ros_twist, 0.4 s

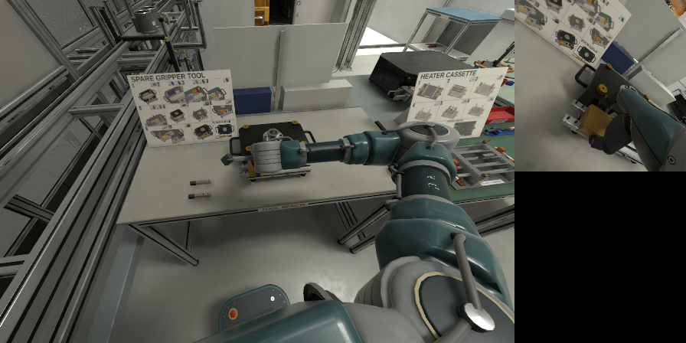R 511 -141 935, 11 -1 -99, 97 -20 11, 46, tips 13 15 124, 24 76 125, 7 76 125, -10 43 56, -22 42 51. Base. Head -17 52. Camera 121 -26 1423, 59 -18 -79, -29 -96 0

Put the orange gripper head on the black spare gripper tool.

twist: {linear: {x: -0.002, y: 0.000, z: -0.013}, angular: {x: 0.00, y: 0.00, z: -0.02}}
gripper: {position: 0.031}
thumb: {thumb_x: 0.000, thumb_y: 0.000, thumb_z: 0.000}
index: {index_x: 0.000, index_y: 0.000, index_z: 0.000}
middle: {middle_x: 0.000, middle_y: 0.000, middle_z: 0.000}
ring: {ring_x: 0.000, ring_y: 0.000, ring_z: 0.000}
little: {little_x: 0.000, little_y: 0.000, little_z: 0.000}
cmd_vel: {linear: {x: 0.000, y: 0.000}, angular: {z: 0.000}}
head: {pan: 0.00, tilt: 0.00}
